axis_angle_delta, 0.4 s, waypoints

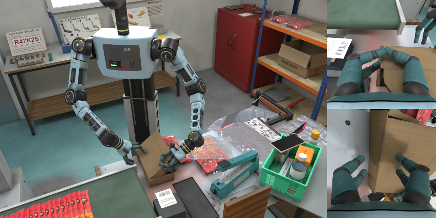R 330 100 72, -24 60 -77, -56 56 61, 65, tips 19 -43 131, 19 39 132, -19 43 131, -19 -43 131. L 420 260 107, 51 -69 -51, -81 -59 -1, 0, tips 19 11 124, 19 1 119, -19 -8 124, -19 6 123. Base. Camera 1362 506 1114, -81 -19 -56, -20 98 -5

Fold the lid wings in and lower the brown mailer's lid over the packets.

right position: 0.0 0.1 0.0; rotation: -0.49 -0.87 0.09 0.5; gripper: 6.9; index: 0.0 0.3 0.0; middle: 0.0 0.0 0.0; ring: 0.0 0.0 0.0
left position: -3.9 5.9 4.2; rotation: 0.55 -0.44 -0.71 3.7; thumb: 0.0 -1.8 -0.8; index: 0.0 1.9 -1.0; middle: 0.0 2.9 -1.9; ring: 0.0 -2.7 -1.7
